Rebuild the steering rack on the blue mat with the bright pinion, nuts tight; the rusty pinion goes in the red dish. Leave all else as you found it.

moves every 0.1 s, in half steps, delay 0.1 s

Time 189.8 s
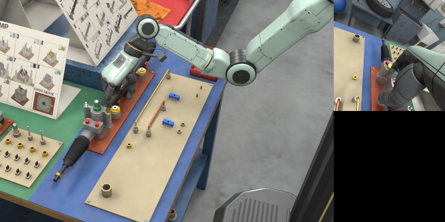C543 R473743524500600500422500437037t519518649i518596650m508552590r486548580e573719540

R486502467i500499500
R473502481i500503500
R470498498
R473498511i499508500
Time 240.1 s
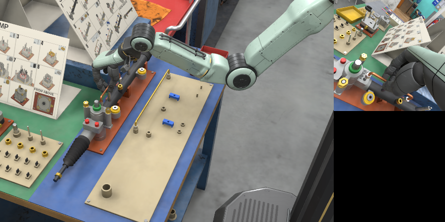C543 R460744540500600501408500540003t520545649i531566650m508568650r486551567e570717533

hold
hold
R502500502498502502500
R502502502494502502500
R500506502
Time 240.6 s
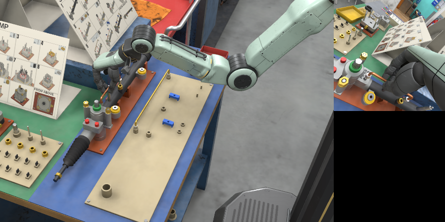C543 R460744540499600501409499541003t520545649i531566650m508568650r486551567e571717533

R500508502
R500508502
R500506500
R500506498502500500500
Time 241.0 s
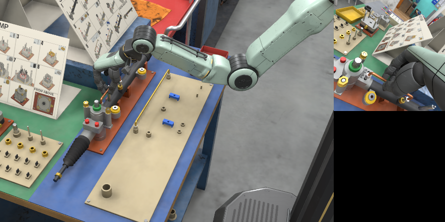C543 R460746540499600499409499541003t520545649i531566650m508568650r486551567e572718534

R500508496506500498500
hold
hold
Rt502511496m499495497
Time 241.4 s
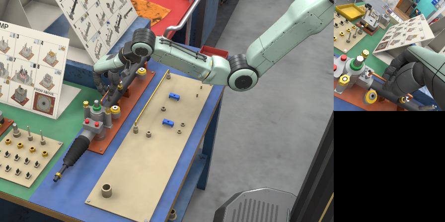C543 R460747540500600501409499541003t520545649i531566650m508568650r486551567e571718533

hold
hold
R500504500
R500508500
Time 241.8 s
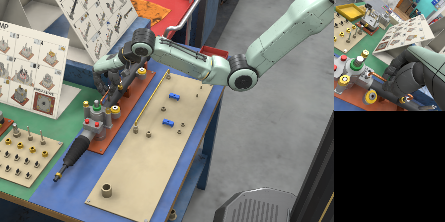C543 R460747540500600501409499541002t520545649i531566650m508567649r486551567e571718533

R502510500
R502510500
hold
hold
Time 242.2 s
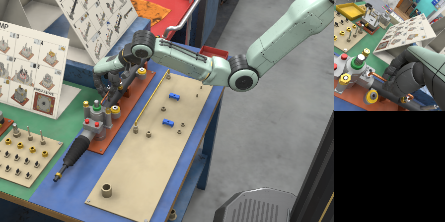C543 R460749539500600501409499541002t520545649i531566650m508567649r486551567e572718533

hold
R500502500t501506499i499497499m500497499
Rt501500500i500499500m500499500
Rt500499500i500501500m500501500
Ri500501500
Rt500500499i500502500m500502500
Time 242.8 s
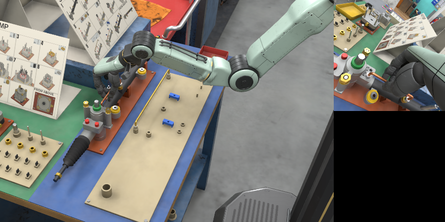C543 R460749539499600501409499541005t520543649i531566651m508568650r486551567e572718533

Rt500499500
Rt500495500i500505500m500505500r500500501
R500494500t500494500i500507500m500506500r500498506
R500468500
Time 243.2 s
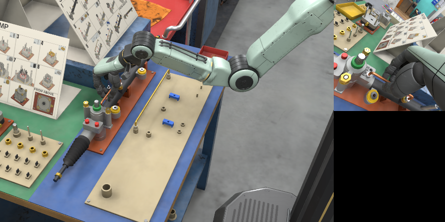C543 R460750539500600501409499541009t520542649i531569650m508570650r486551567e572718533

R500440502t500498500m500502500r500499506
R506438504r500499507
R515452509r500499506
R539486526500498500500
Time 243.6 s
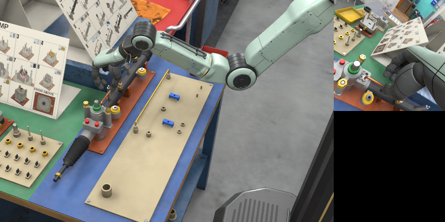C543 R461740540499600501409499541019t519537649i531575651m508575650r486549575e570717533

R562520541i500500499r500500502
R577544550498498498500
R581550550498496498500
R579556550
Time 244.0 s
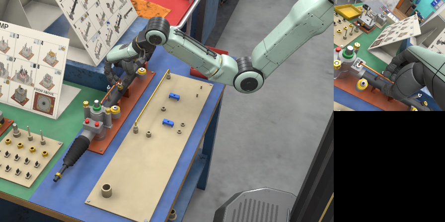C543 R473742547499600501408499540018t520537649i531575650m508575650r487548579e580723537

R575562548500498498500
R575564548500496498500
R573560548
R562550539
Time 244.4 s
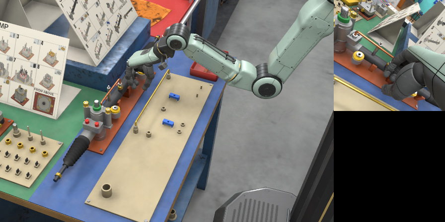C543 R490755558500600500407500537019t520537649i531575650m508575650r487548580e598731539

R546536528498498500500
R523520515
R506506504500500498500
hold
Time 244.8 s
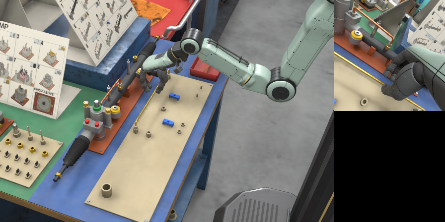C543 R500763564499600499407500536019t520537649i531575650m508575650r487548580e610734539

R498500500
R500504500
R500518500
R502532500
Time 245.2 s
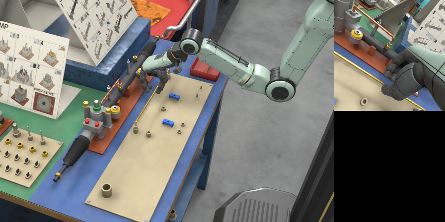C543 R500763564500600499407500536019t520537649i531575650m508575650r487548580e609734539

R502524500
R500508500
hold
hold
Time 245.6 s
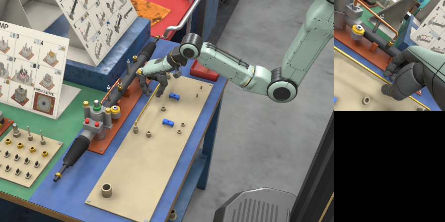C543 R500768564500600499407501536019t520537649i531575650m508575650r487548580e611734539

Rt500502500i500499500m500499500
Rt500505500i500496500m500496500
Rt500505500m500496500
Rt500505500i500496500m500495500
Rt500505500i500496500m500495500
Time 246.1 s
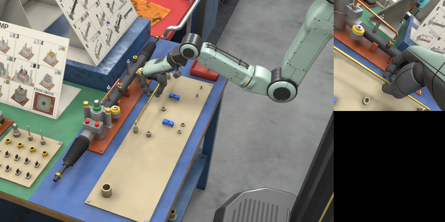C543 R500768564500600499407500536011t520542649i531571650m508572650r487548580e611734539

Rt500504500i500496500m500495500
Rt500505500i500496500m500495500
Rt500500499i499495500m500501500
Rt500503499i499500500m500499499
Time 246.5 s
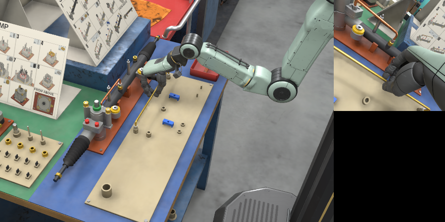C543 R500768564500600499407500536004t520544650i531568650m508567650r487548580e611734539

Rt500507497i499499499m500497498r500500499
Rt501512496i499498498m500495498r500500496
Ri499496498
R500498500t501510497m499494498r500500496
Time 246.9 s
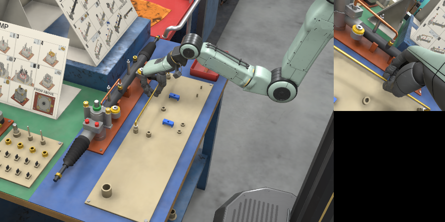C543 R500768564500600499407501536003t520546648i531568650m508568650r487549577e611734539

R500490500i499495499r500500497
R500480500r500500497
R500474500502500500500r500501497
R500472500
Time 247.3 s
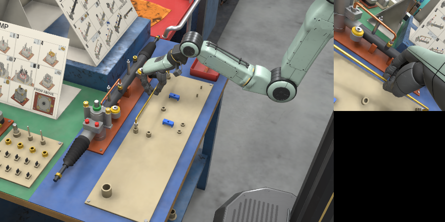C543 R500765564500600500407500536003t519546648i530567650m508567650r487549573e610734539

R500480500r500501497
hold
R498498500r500501497
hold
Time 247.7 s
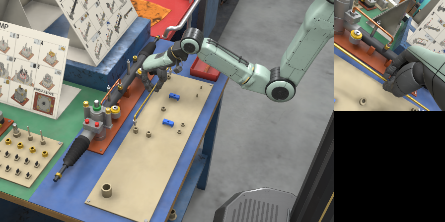C543 R500762564500600500407500536003t519545648i530567650m508567650r487550570e609734539

hold
Rr500501499
R498484500
R494460500
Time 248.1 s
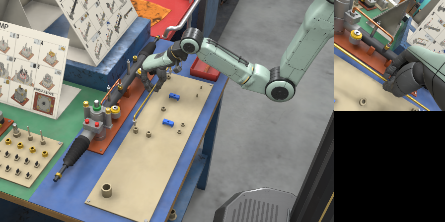C543 R500762564500600500407500536003t519545648i530567650m508567650r486551568e609734540

R482440503
R464428504500498502500
R446422507
R436428509498498502500
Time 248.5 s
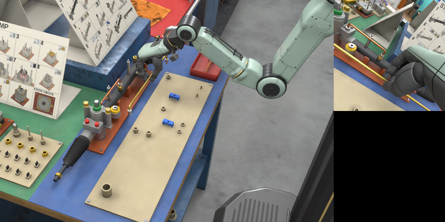C543 R495748565499600500406499535003t519545648i530567650m508567650r486551568e601732541

R432434510498498502500
R432438510500498504500
R432450510
R434470509500498504500
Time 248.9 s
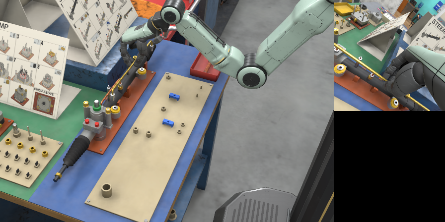C543 R479734567497600500406497534003t519545648i530567650m508567650r486551568e584725545

R440502509500498504500
R450538507500498504500
R466556504
R484552503
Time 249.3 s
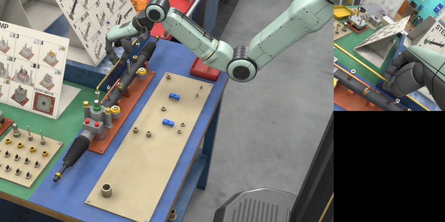C543 R467737569496600500406496533003t519545648i530567650m508567650r486551568e575719547

R496536500
R502518500
R504506500500500502500
R502500500
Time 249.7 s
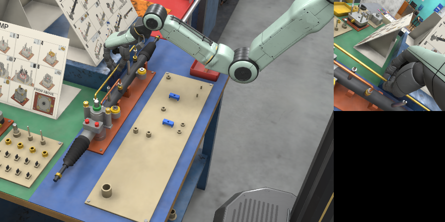C543 R466743569495600500406496533003t519545648i530567650m508567650r486551568e576720547

Rt500509497m500495497
R500502498502500500500
R500506496506500502500
R500510496506500502500
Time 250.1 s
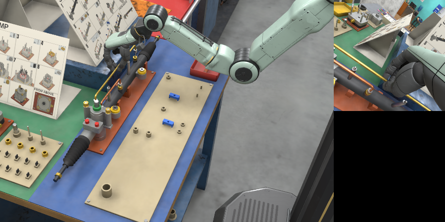C543 R466744569495600501406495532003t519545648i530567650m508567649r486551568e577720547

R500510498
R500508500
R500506500
R500506500
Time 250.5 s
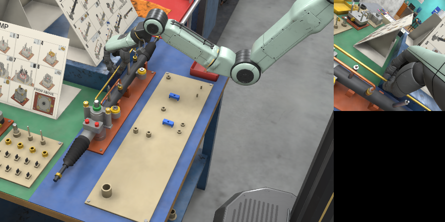C543 R466746569494600503406493532003t519545648i530567650m508567649r486551568e578721546

R500508500498500500500
R502506502
hold
R500500500
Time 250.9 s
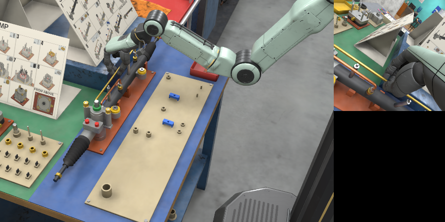C543 R466747569494600502406494532003t519545648i530567650m508567649r486551568e578722546

hold
hold
R498496500500500498500
R498492498500500496500
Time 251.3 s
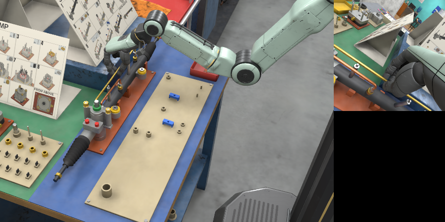C543 R466747569494600502406494532003t519545648i530567650m508567649r486551568e578722546

hold
hold
R500500500498500500500
R500502502
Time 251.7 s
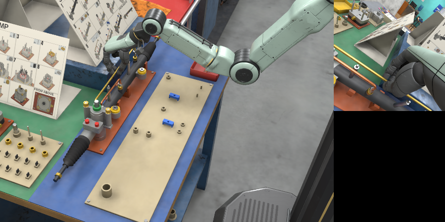C543 R466747569496600502406495532003t519545648i530567650m508567649r486551568e577721546

R500504502496500502500
R500504502
hold
hold
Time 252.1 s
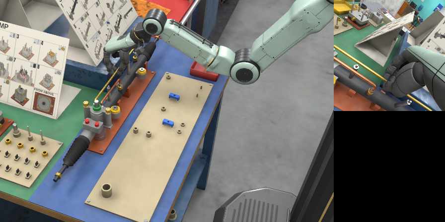C543 R466747569495600500406495533003t519545648i530567650m508567649r486551568e578721546

R500496498
R500494498
R500494498502500502500
hold
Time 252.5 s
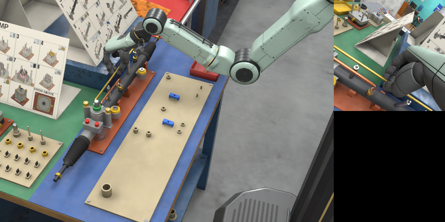C543 R466747569495600500406495533003t519545648i530567650m508567649r486551568e577721546

R502500500498500500500
R502504502
R500504502496500500500
R500504502
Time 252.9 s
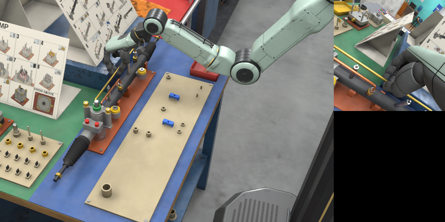C543 R466747569494600499406495533003t519545648i530567650m508567649r486551568e578721546

R500502500498500502500
hold
hold
R500500500
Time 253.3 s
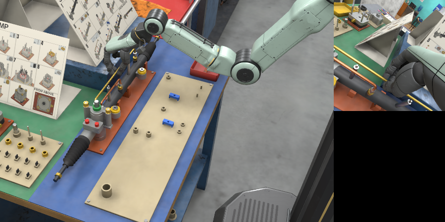C543 R466747569493600498406494533003t519545648i530567650m508567649r486551568e578721547

hold
R500504500
R502506500
R502508500498500500500
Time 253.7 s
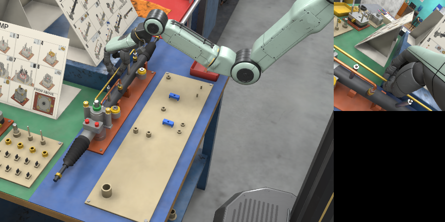C543 R466748569493600498406494533003t519545648i530567650m508567649r486551568e578721547

R500508500
hold
R500502500
hold
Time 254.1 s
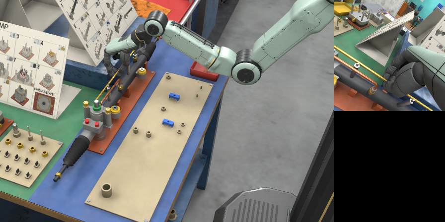C543 R466749569493600497406495533003t519545648i530567650m508567649r486551568e579722547

hold
R500502500t500504499i500498499m500498499
Rt499500500i500499500m500499500
Rt500499500i500501500m500501500
hold
R500502500t500499500i500502500m500502500
